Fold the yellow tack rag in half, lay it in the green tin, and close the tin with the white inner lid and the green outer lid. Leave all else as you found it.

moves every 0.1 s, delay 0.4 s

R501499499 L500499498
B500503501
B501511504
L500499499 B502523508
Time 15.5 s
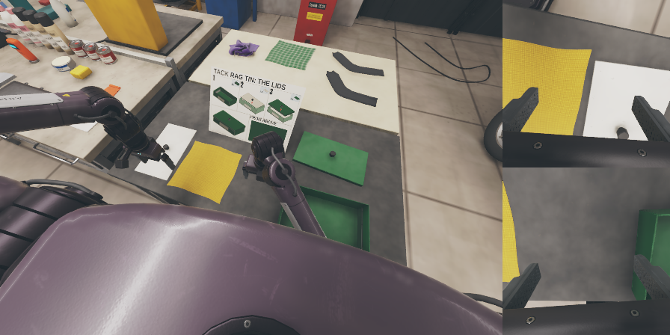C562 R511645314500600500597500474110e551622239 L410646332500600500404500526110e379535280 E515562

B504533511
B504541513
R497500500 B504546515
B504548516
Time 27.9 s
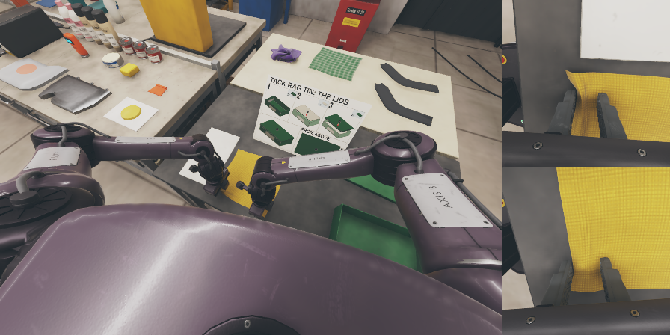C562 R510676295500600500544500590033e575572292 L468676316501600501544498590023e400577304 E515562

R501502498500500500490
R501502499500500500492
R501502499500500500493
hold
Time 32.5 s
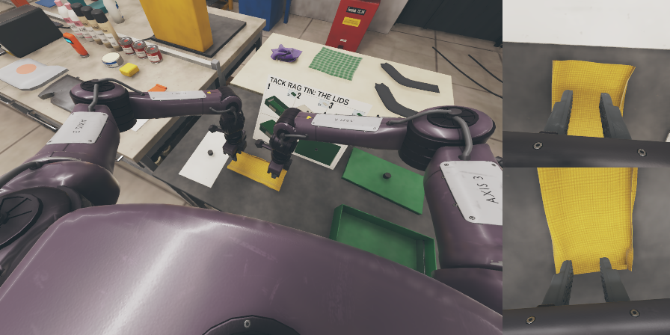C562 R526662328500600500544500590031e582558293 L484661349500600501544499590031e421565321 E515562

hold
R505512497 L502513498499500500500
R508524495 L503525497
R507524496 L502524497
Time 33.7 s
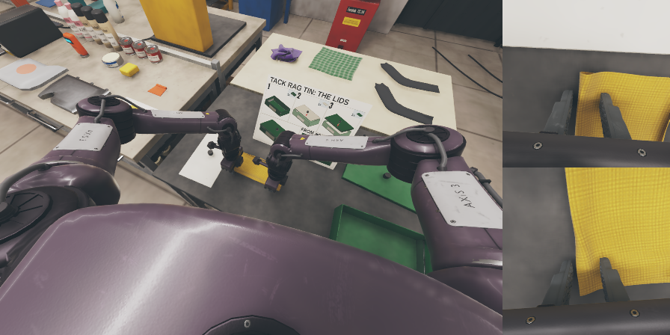C562 R525676320500600500544500590031e581567291 L481676341500600500544500590031e420572319 E515562

hold
L500501499500500500500
hold
hold
hold
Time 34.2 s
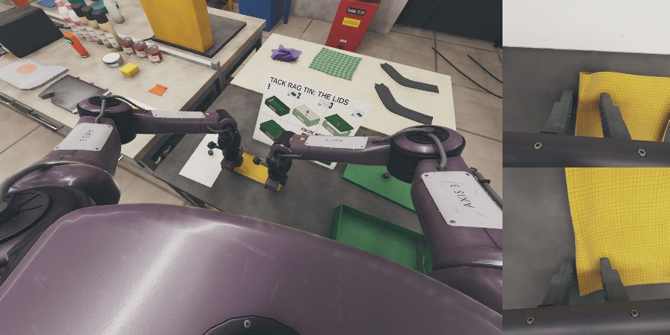C562 R525676320500600500544500590031e581567292 L482676342500600500544500590031e421572319 E515562

hold
hold
hold
hold
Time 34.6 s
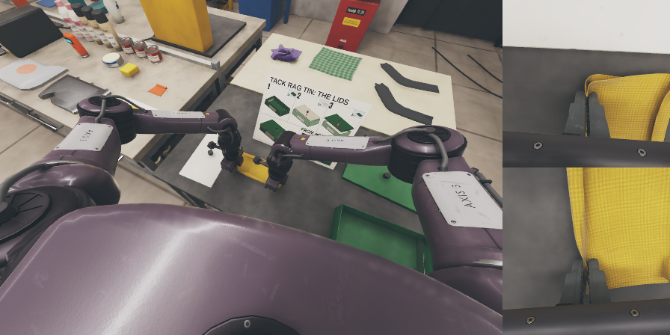C562 R525676320499600501544500590002e581567292 L482676342500600500545500590002e420572319 E515562

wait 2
R501489499e501490502 L500488500
R502475500 L501473502
R504461502 L502459504
R504454503 L503452504e498479505
R504450504 L503448504e501467508
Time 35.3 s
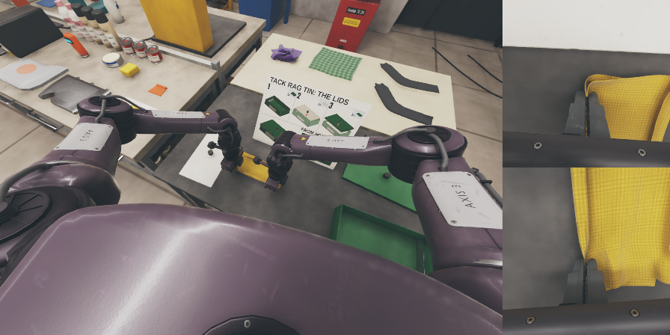C562 R525675320499600500544500590002e581567291 L481676341500600500545500590002e420572319 E515562

R504449504 L503447505e504458509
R504449505e503466500 L503447506e504455507
R505449505e499454499 L504447505e507453504
R508450504e500451495 L509449500500498500500e510454502
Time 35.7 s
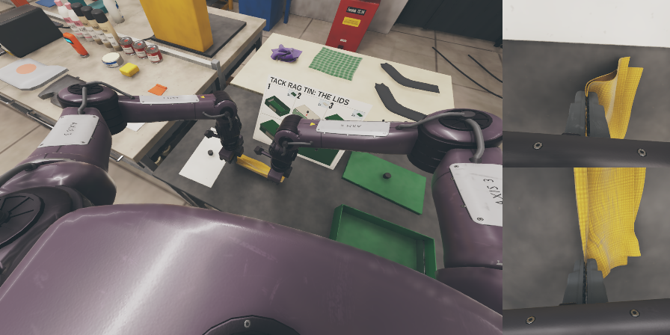C562 R526658322499600500544500590002e585558292 L483658343500600500544500590002e418565320 E515562

R514454502500498500500e504454490 L516454494500496500500e517456501
R529465499500492500500e515466484 L528467485500492501500e527462503
R543477497500486500500e526480479 L539479476500487501500e536470505
R550489495499485500500e530490477 L545490471499485500500e538484506
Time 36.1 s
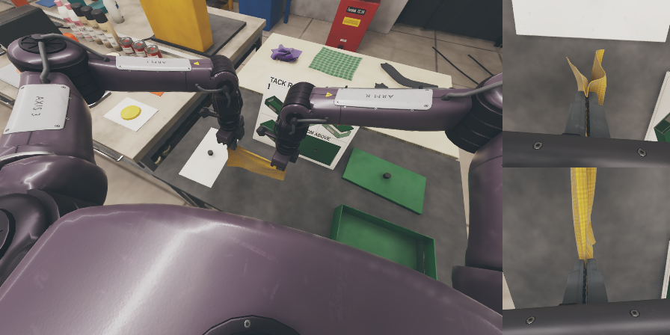C562 R528636324499600500544500590002e588542291 L484634346500600500544500590002e418545322 E515562

R552495495500485500500e529493476 L546496470499485500500e539491505
R550498495500484500500 L543498469500485500500e540494504
R549498494500484500500 L541499469500485500500e540498503
R545499494500486500500e524504477 L538500471500486499500e537503502
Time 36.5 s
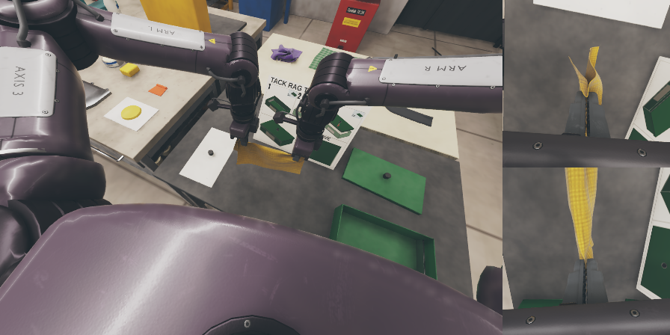C562 R542622324500600500531500595002e596526283 L498622339499600500530500595002e429529323 E515562

R538500494500488499500 L533500475500488499500
R522500496500493499500 L519499486500493499500
R506499499 L504500495500497500500
R498499500500499499500 L497500500
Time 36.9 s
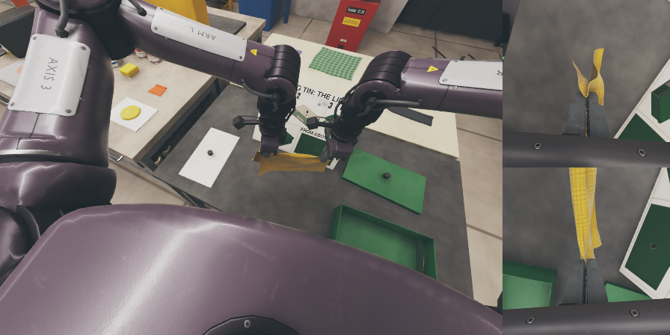C562 R564621322499600500508501600002e607523271 L516621325499600500508501600002e445525324 E515562

hold
hold
hold
hold
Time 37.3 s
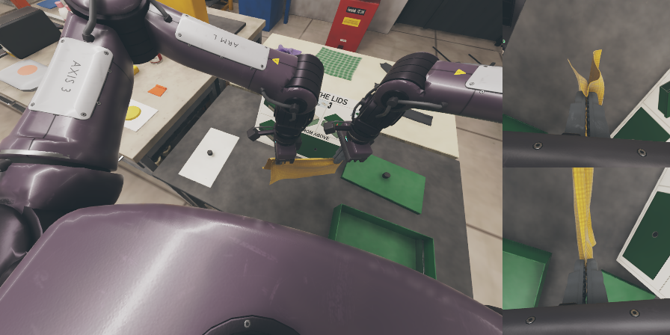C562 R571622321499600499499501600002e612525266 L523622320500600500498500600002e453527325 E515562

L499499499 B500497496
B498489485
B496478470
B493467455
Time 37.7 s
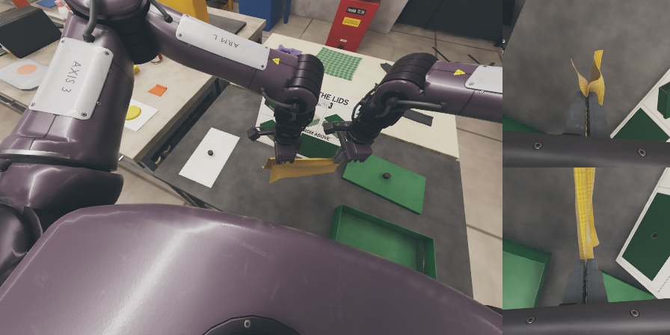C562 R572622321500600499499501600002e613525266 L523622320500600500498500600002e454527324 E515562

B491458443
B490453435
B489451431
B489451432
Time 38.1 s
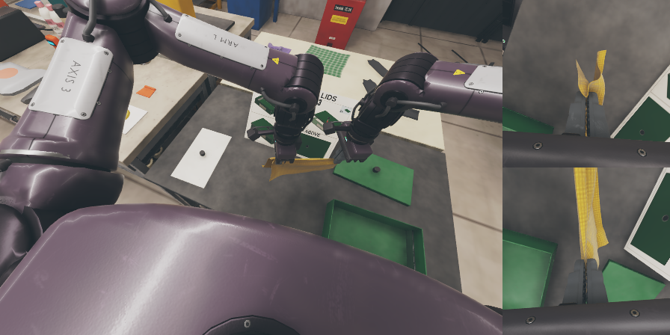C562 R573621320500600499499501600002e613525267 L524621320501600499498501600002e453527323 E515562

B490455438
B491462446
B493471458
B496481473
